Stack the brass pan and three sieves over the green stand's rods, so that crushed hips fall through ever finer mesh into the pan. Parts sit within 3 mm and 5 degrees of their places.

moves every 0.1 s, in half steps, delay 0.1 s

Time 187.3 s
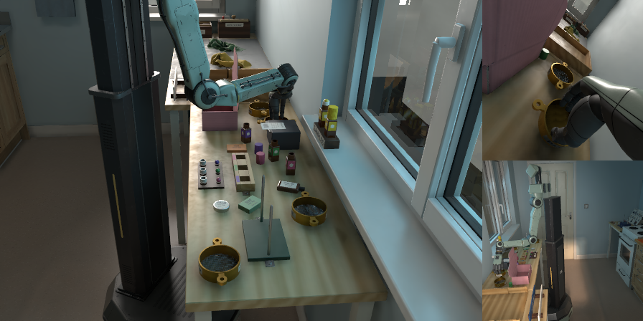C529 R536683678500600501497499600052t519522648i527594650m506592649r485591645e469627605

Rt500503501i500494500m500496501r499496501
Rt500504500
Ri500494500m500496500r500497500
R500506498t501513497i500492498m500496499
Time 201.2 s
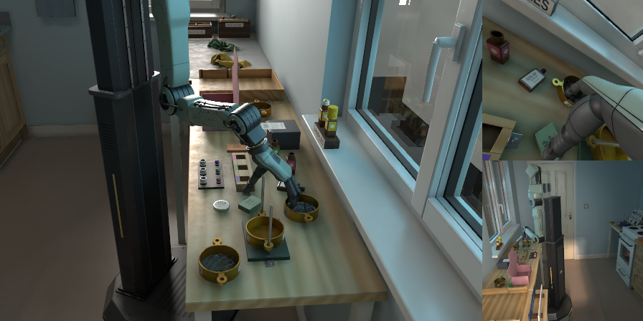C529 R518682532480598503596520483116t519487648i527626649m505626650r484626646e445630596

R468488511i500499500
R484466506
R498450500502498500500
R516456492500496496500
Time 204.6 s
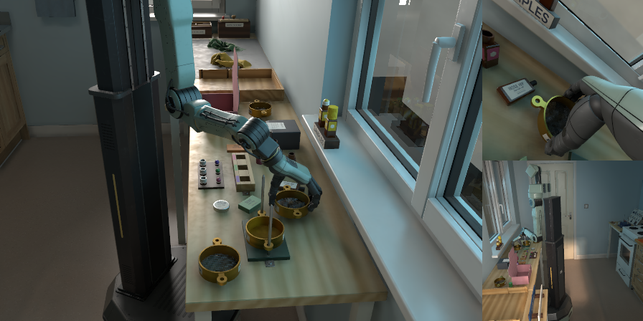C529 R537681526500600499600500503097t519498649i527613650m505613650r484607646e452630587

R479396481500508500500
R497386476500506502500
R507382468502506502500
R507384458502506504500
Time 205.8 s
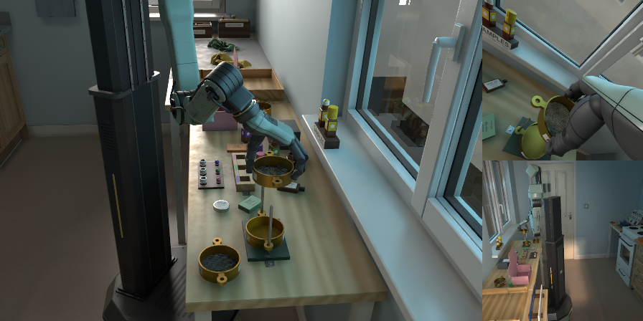C529 R517639492501600500600499499097t519498649i527612650m505613650r484606646e460623558

R496516496
hold
R500500500
hold
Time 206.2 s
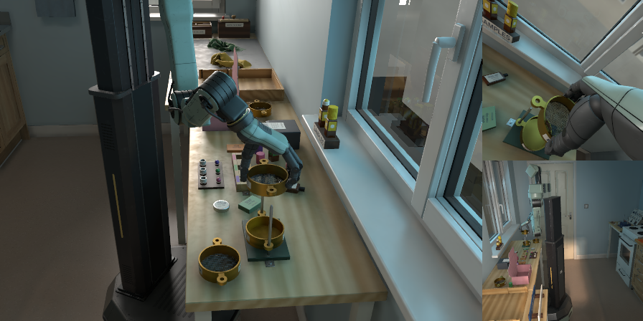C529 R516642491500600500600500499097t519498649i527613650m505613650r484606646e460623558

hold
R500518502
R502536504498498500500
R502538502
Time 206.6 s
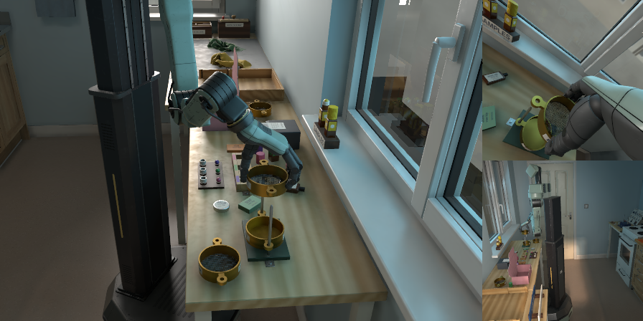C529 R516645491500600500600500499097t519498649i527613650m505613650r484606646e459624560

R500532500
R498528500
R498528502
R500534500
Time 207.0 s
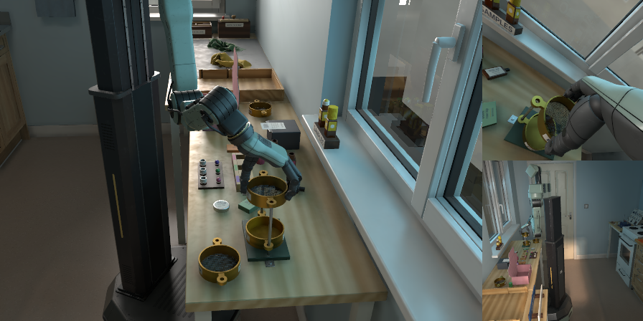C529 R516652491500600499600500500097t519498649i527613650m505613650r484606646e458625562

R500544500
R500556502
R500568500
R500564500
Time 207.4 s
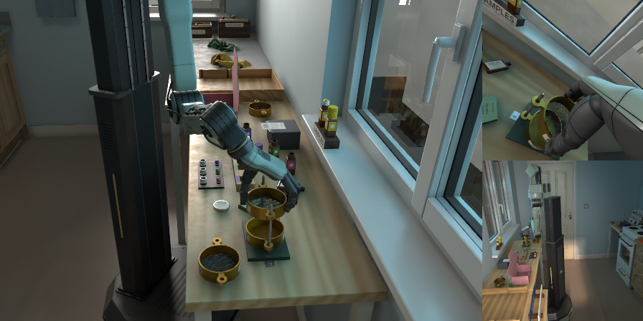C529 R516664491500600499600500500097t519498649i527613650m505613650r484606646e457626565

R500552502
R500536502
R500520500
R500508500
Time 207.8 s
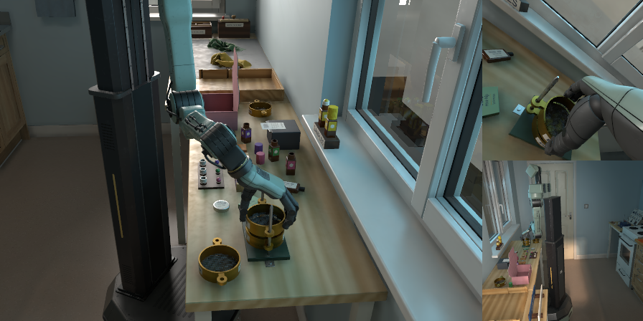C529 R516674491500600499600500500097t519498649i527613650m505613650r484606646e457626567

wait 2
Rt500508501i500494501m501497500
R500498500t500499500i500499500m500499500
Ri500501500m500501500r500501500
hold
R500498500t500500501i500501500m500501500r500502500
Rt500499500i500501500m500502500r500502500
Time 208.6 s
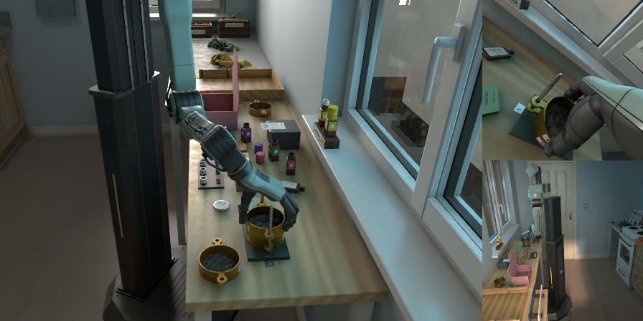C529 R516675491500600499600500500100t519495649i528614650m505615650r484607646e457626567

R500496500t500496500i500505500m500505500r500506500
R500480500t500492498i500510500m500509500r500512500
R500460500m500509500r500512500
R500446500t500496499i500505499r500511499
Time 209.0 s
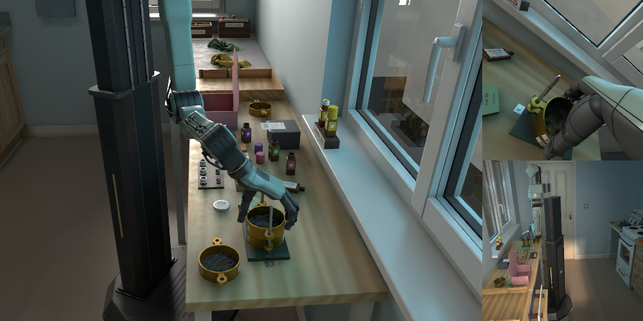C529 R516671491500600499600500500115t519489648i528623650m505622650r484617646e457626566

R500440496502502500500r500507499
R495454476502506500500
R491474452502510500500r500502500
R488488422502516500500
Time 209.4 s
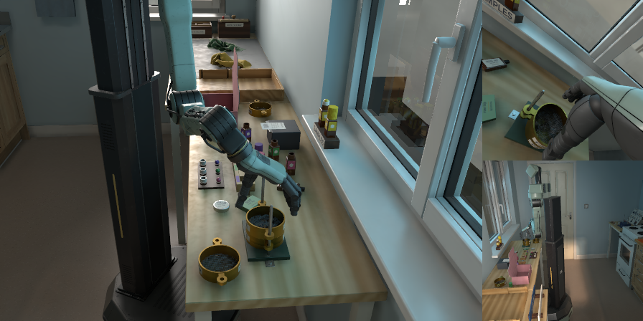C529 R515660487500600499600500497116t519487647i528622650m505625650r484625645e458624561

R483494400500522500500
R465498403500522500500
R445504418500520500500i500503499
R422514446500514500500
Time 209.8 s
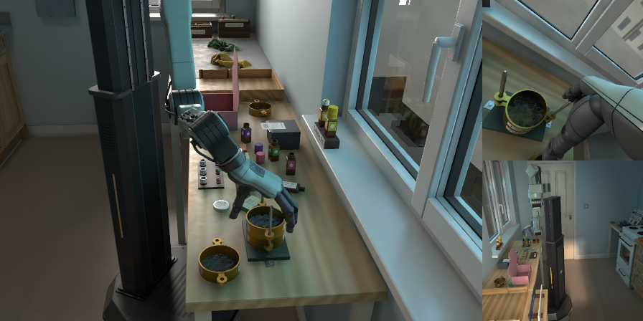C529 R509659467500600501598500482116t519487647i527622650m505625650r484626645e458619548

R403524475
R414532495
R438536506
R464530507
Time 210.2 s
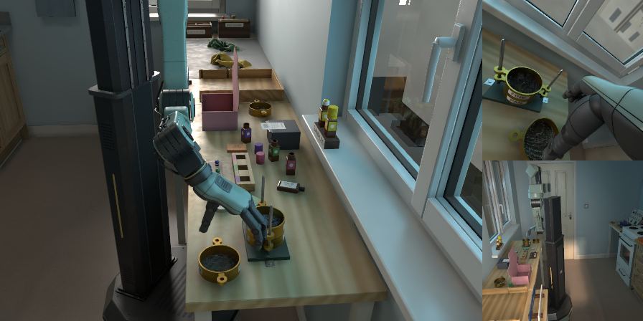C529 R491665462501600501597499477116t519487647i527623650m505625650r484626645e451620549

R482522503
R494510500
R498502500
hold
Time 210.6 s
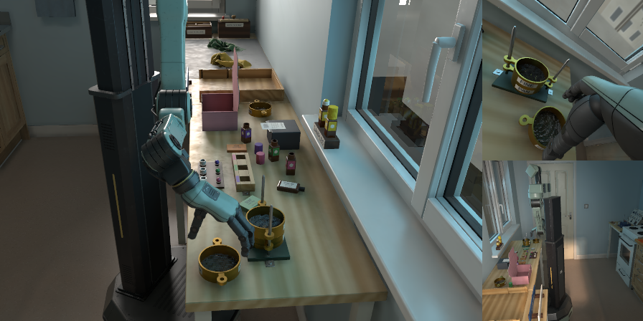C529 R487669463501600501597500477116t519487647i527623650m505625650r484626645e450620550

hold
R500524500
R500550500498498502500
R498558502
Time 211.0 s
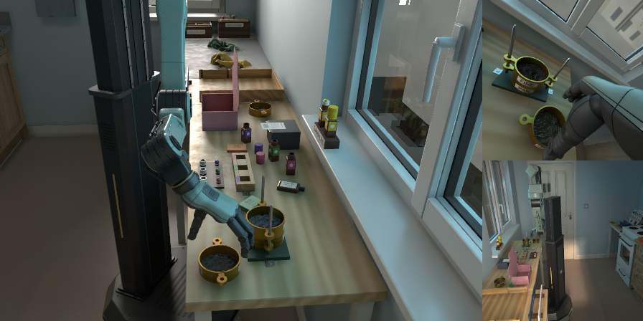C529 R487673463500600501597500478116t519487647i527623650m505625650r484626645e450620550

R498554502t500502500i500499500m501498500r500498500
R500548500t500505501i500495500m501495500r500494500
R500540500t500508501i500493500m500491500r500491500
R500522500t500510501m500490500r500490500
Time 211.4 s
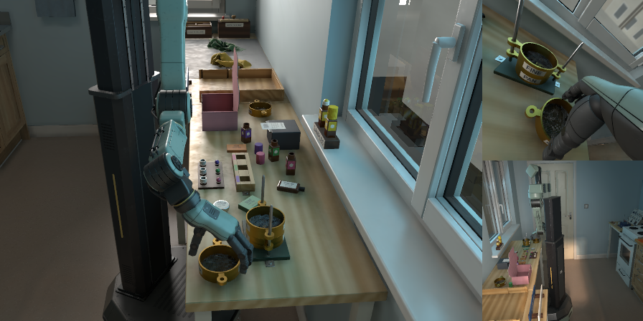C529 R487684463500600500598501478113t519489648i527618651m505623650r484624645e450620550

Ri500506498m500489500r500490500
Rt500503500i500504499m500500501r500497500
Rt500507502i500499501m500500501
Rt500513502i500492502m500498500
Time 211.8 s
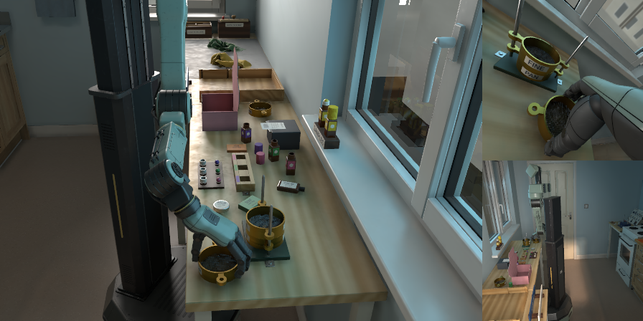C529 R486686463500600500598500478103t520496648i527620650m505616650r484613645e450620550

Rt500514502i500492502m500495500
R500496500i500492501m500494499
R500478502m500494500r500499500
R500458506t500513501i499493501
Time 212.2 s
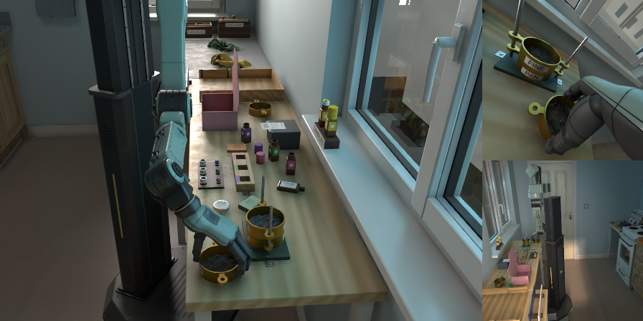C529 R486686463499600500598501478099t520499649i528617651m505616650r484614645e450620550

R501436522
R499418542500502500500
R500408558
R502404564500502498500
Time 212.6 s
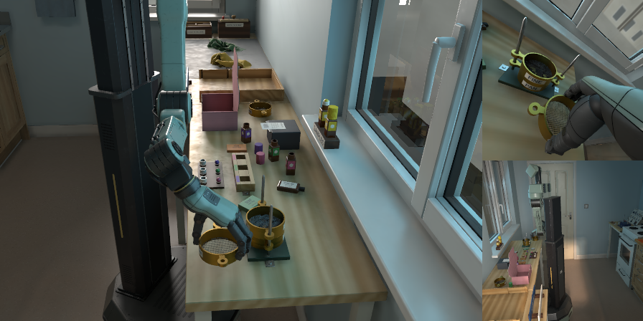C529 R486673468499600499597500478098t519499649i527617651m505616650r484613645e450623555

R510404562
R522406557502502498500
R542412551502504498500
R561422546
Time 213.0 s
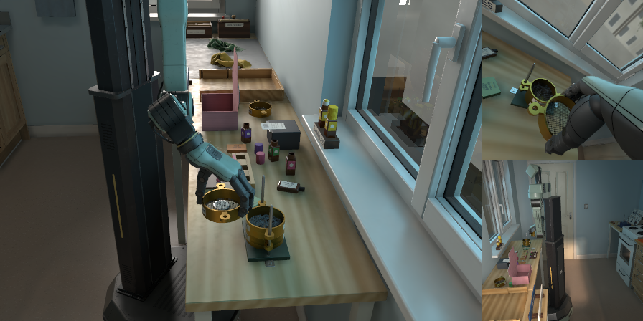C529 R490649483501600498597499475098t519499649i527617651m505616650r484613645e451626565

R585446537
R597470527502500502500
R587492517
R566506508502500500500
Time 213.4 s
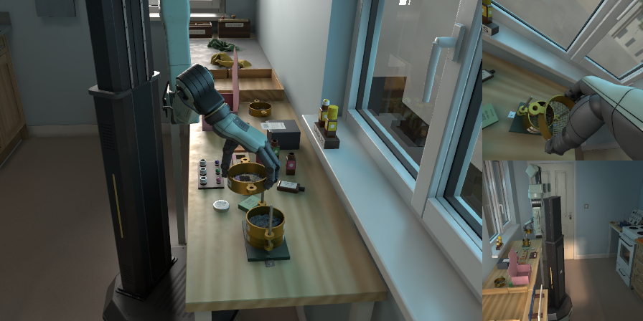C529 R506639490500600499597500474098t519499649i527617651m505616650r484613645e456625564

R538512503
R516512502
R504508502
hold
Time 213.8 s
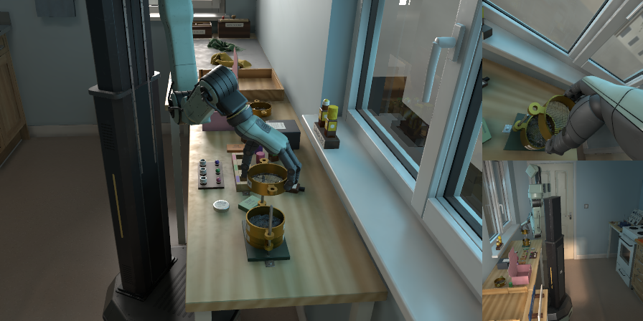C529 R516642491499600500597501474098t519499649i527617651m505616650r484613645e459625564

hold
hold
R500516502500502500500
R498534502
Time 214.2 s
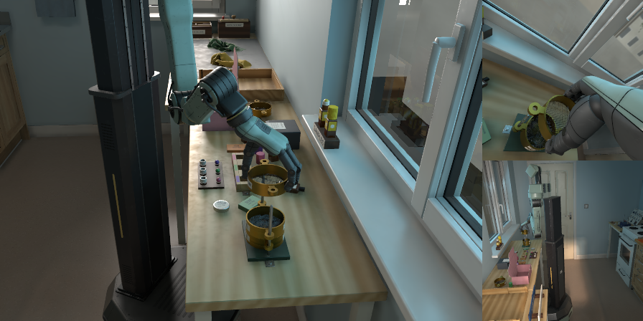C529 R516642491500600499597500474098t519499649i527617651m505616650r484613645e458626565

R498538502
R500534502
R500530502
R500530500
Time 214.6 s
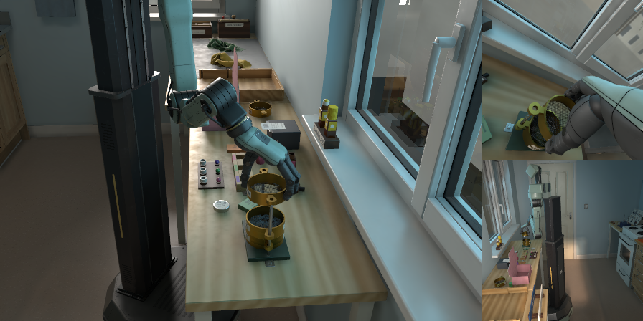C529 R516650491500600500596500473098t519499649i527617651m505616650r484613645e457626568

R500534500
R500540500
R500546500
R500548502
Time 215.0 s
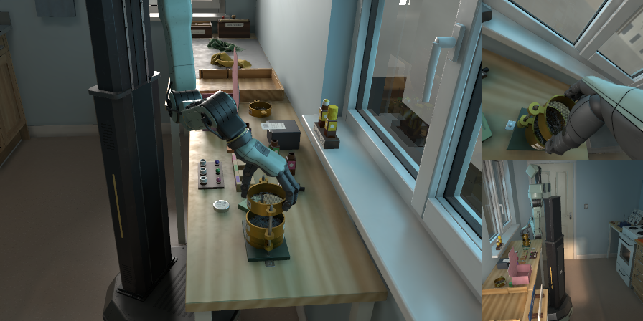C529 R516659491500600500596500474098t519499649i527617651m505616650r484613645e456627571

R500538502
R500522500498500500500
R500508500
hold
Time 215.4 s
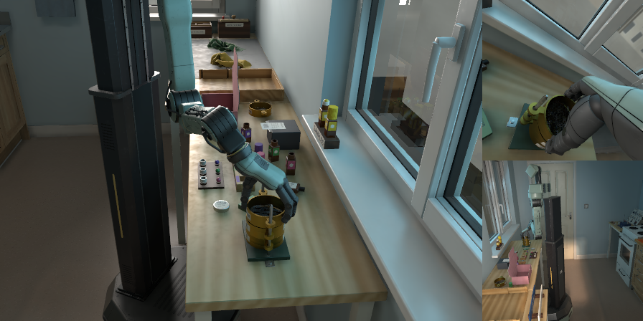C529 R516666491500600500596500473098t519499649i527617651m505616650r484613645e455628573

hold
hold
Rt500507501i500496501m500497500
R500498500t500501500i500499500m500499500
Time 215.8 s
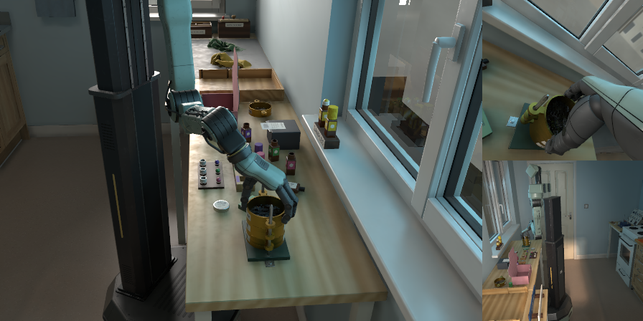C529 R516666491499600499596500473098t519499649i527617651m505616650r484613645e455628573

Rt500499500i500501500m500501500r500501500
hold
Rt500500501i500501500m500501500r500502500
Rt500499500i500501500m500502500r500502500
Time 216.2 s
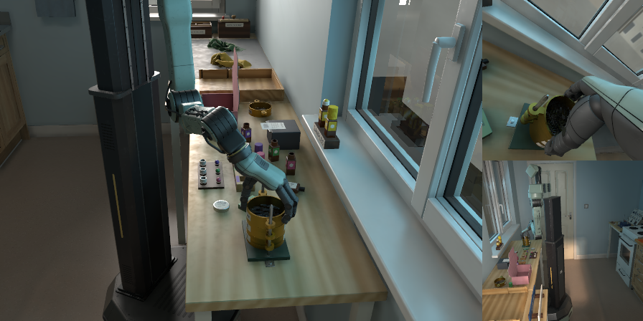C529 R516666491500600499596500473102t519497649i527618650m505617650r484614645e455628573

R500498500t500496500m500505500r500505500
R500482500t500491498i500506499m500508500r500509500
R500460500r500509500
R500452512500496500500r500507500
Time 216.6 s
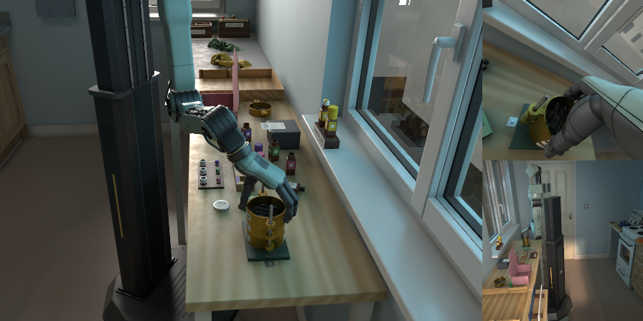C529 R516663491500600499596500474114t519491648i527623650m505624650r484621645e456627572

R503456528500490500500
R506466560500476500500
R511476596498462500500
R514486618498454500500
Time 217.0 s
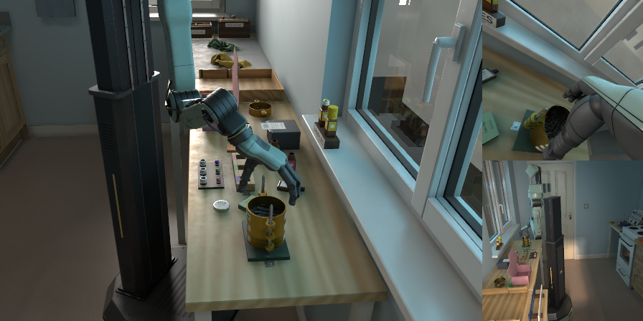C529 R517654501500600498599500487116t519488648i527625649m505625650r484626645e455628576

R514494626498450500500
R512498630500448500500
R512500630502448500500
R510504628502448500500
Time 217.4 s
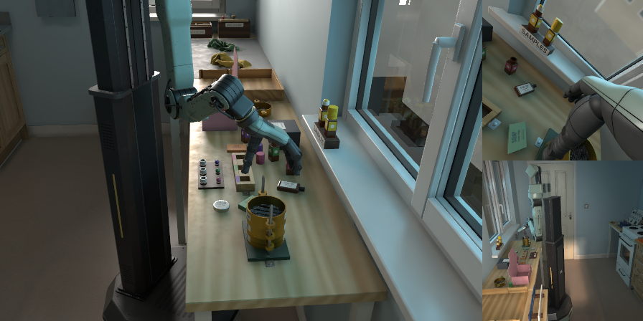C529 R520653529501600495597500525116t519487648i527625649m505626650r484626645e451630588

R510506630502446500500
R510506630502446500500
R508506630502448500500
R506508626502450500500
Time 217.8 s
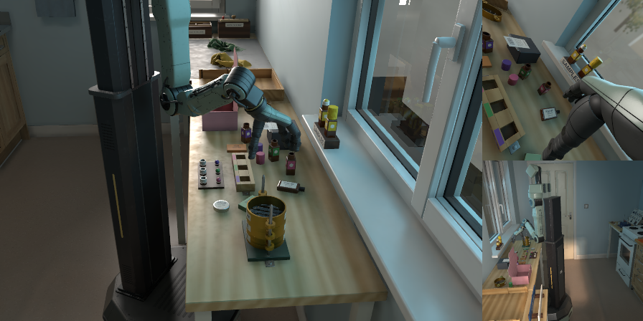C529 R522653557502600495579501561116t519487648i527625649m505626650r484626645e445630595

R506508620502452500500
R505506614502454500500
R503506610504456500500
R503508610504458498500
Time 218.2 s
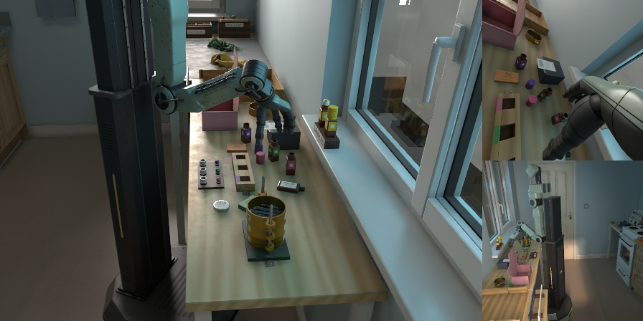C529 R524655584503600496552502585116t519487648i527625649m505626650r484626645e441630596

R503508608502460498500
R503506608502460498500
R503504608504460498500
R503506608504460496500
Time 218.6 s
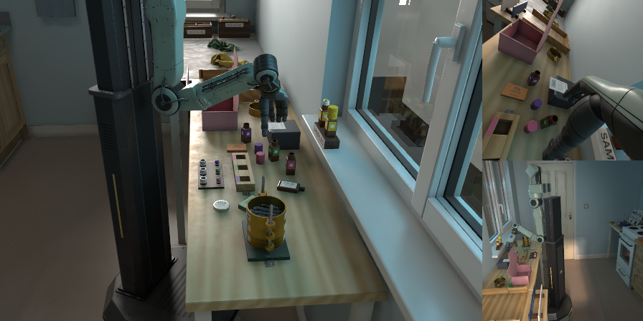C529 R524656605505600496527502596116t519487648i527625649m505626650r484626645e441630594

R503508608504460496500
R501508610504460498500
R501508614504460498500
R502508618504458496500
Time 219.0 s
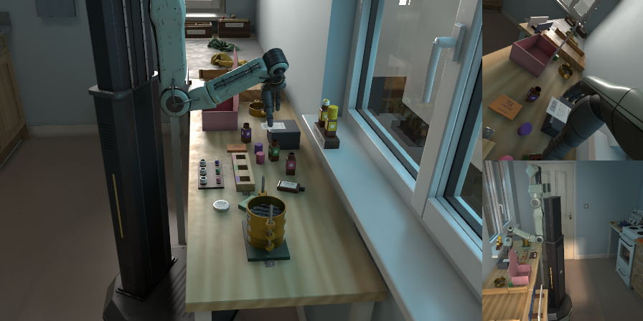C529 R525657629508600499496502600116t519487648i527625649m505626650r484626645e447630592

R500508622504458496500
R500508626504458496500
R500508628504456496500
R500508630504456498500
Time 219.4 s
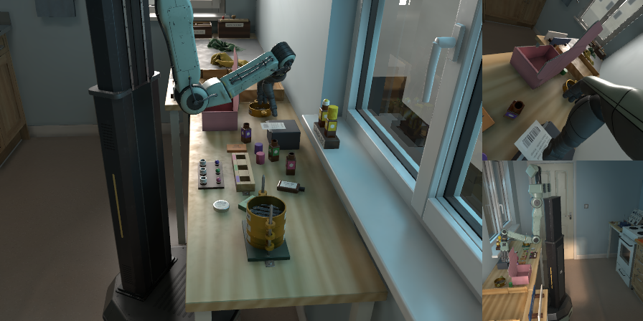C529 R525659659511599502461502592116t519487648i527625649m505626650r484626645e464628600

R500508630504456498500
R500508630504454496500
R498508626504454498500
R493512612504456500500
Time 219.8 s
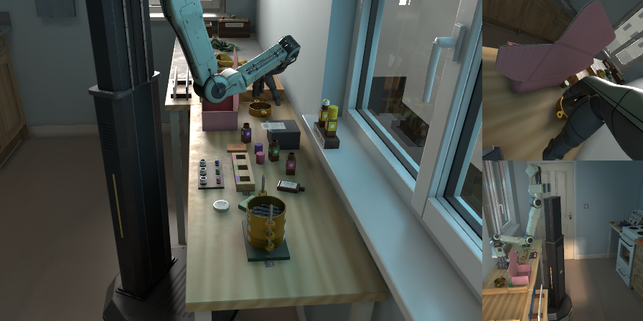C529 R525661688511599507431503573116t519487648i527625649m505626650r484626645e479622617

R493516598504458500500
R491518586504460500500
R490522572504462502500
R490524554504466502500
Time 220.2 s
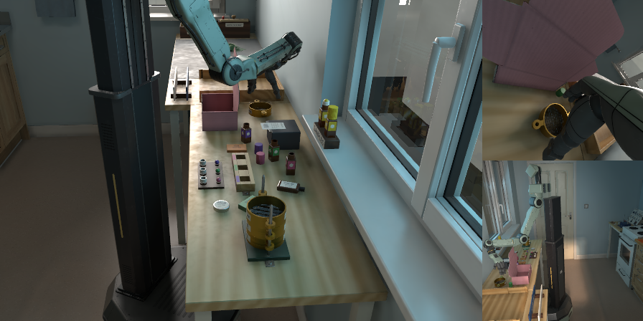C529 R523665709507599511412501547116t519487648i527625649m505626650r484626645e489611634

R491516534502478502500
R493510518502488500500
R496504506502494500500
hold
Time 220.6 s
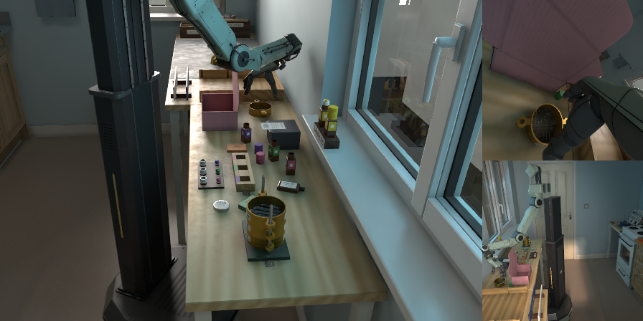C529 R522669716504599513405500533116t519487648i527625649m505626650r484626645e492606640

hold
hold
R500516500
R498534498
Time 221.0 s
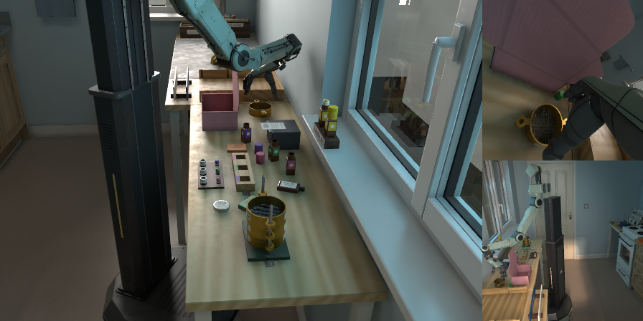C529 R522669716504599514405500532116t519487648i527625649m505626650r484626645e492606640

R498544496
R500550498500500498500t500506501i500498501m500498500r500498500
R500546500t500509501i500495501m500495500r500495500
R500538500t500512501i500492501m500492500r500492500
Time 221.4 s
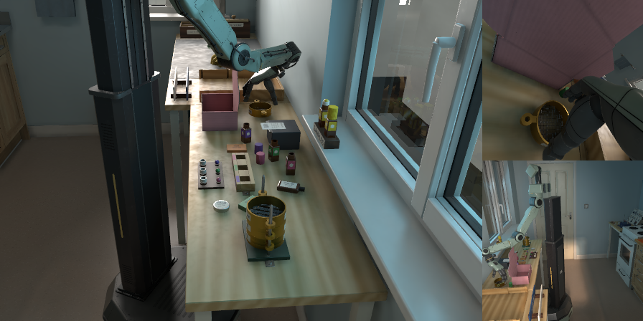C529 R521680716505599513405500533114t519491648i527623650m505625650r484625645e492606641

R500532500500500500500t500511500i500491500m500490500r500490500
R500526500t500505500i500490500m500489500r500489500
R500514500t500501500i500501500m500501500r500495500
R500506500t500508501i500499501m500501500r500499500
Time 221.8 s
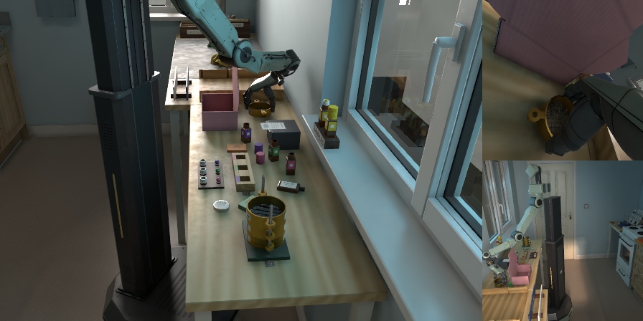C529 R521686716504599513405500532098t519499648i527615650m505616650r484614645e494604643

Rt500516501i500497501m501500500
Rt501517501i500492501m501496500
R500496498
R500476498500502500500t501516501i499489501m500493500r500498500
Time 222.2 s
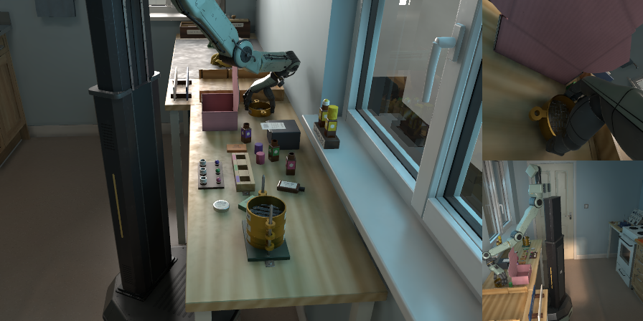C529 R521686716505599513405500533097t519502649i528617650m505618650r484613645e494604642

R502456494500506500500
R505452482500512498500
R509454472502518496500
R509458468502522498500
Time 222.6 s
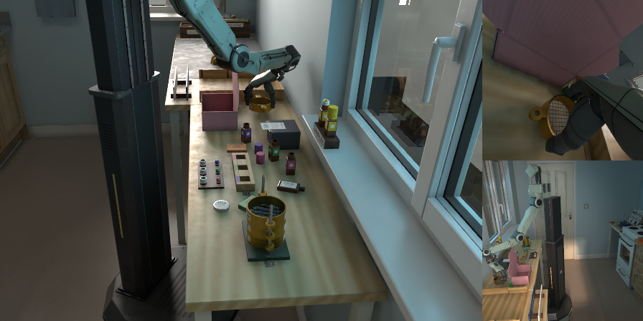C529 R522678713507599513408501539097t520501649i527616650m505617650r484611645e489611635

R509458466500522498500
R513458458500526496500
R514456448500532496500
R514456442500536496500
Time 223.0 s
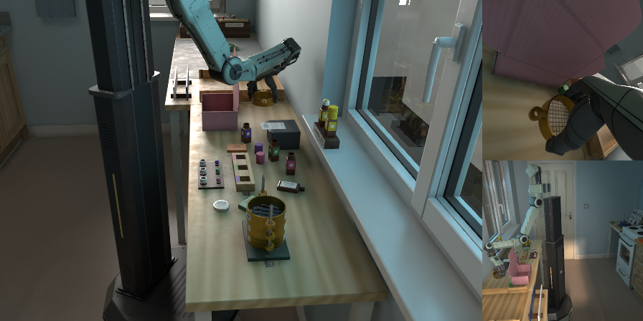C529 R525668704512599512417503556097t520501649i527616650m505617650r484611645e483618624

R514454434500540496500
R514454422500544498500
R513454412500546498500
R509458398498548500500
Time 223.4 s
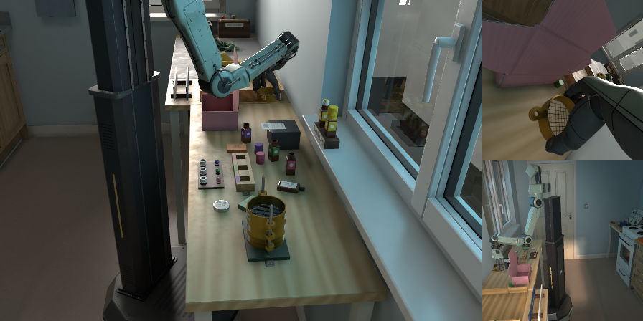C529 R528658688517598508440504580097t520501649i527616650m505617650r484611645e474625611

R505464388498548502500
R498472382498546504500
R496478380498542504500
R494484380500540504500
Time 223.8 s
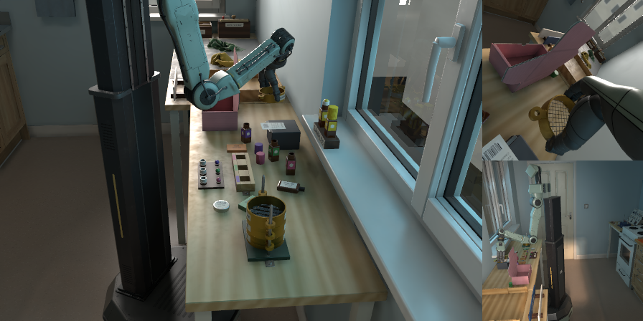C529 R529650662517599501472503596097t520501649i527616650m505617650r484611645e461629598

R492488380500540506500
R492490380500538506500
R492490384500538504500
R493490388498538502500
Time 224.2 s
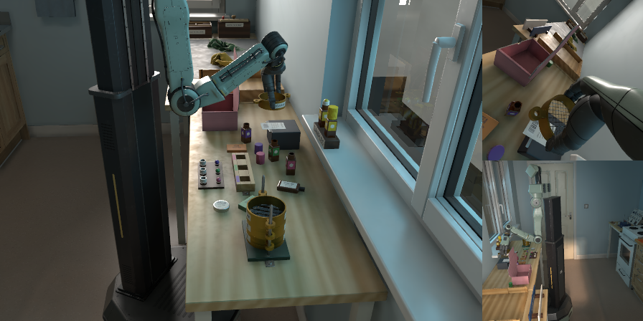C529 R527647638514599499499501600097t520501649i527616650m505617650r484611645e450630593

R497488392498538502500
R499488394498538502500
R499486394496538502500
R499486394496540502500
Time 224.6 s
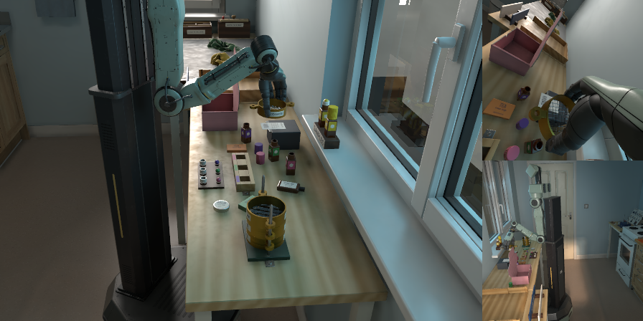C529 R525644614511599497529499596097t520501649i527616650m505617650r484611645e441630593

R501486394496542502500
R499486394496542500500
R499486390496544500500
R499486388496544500500
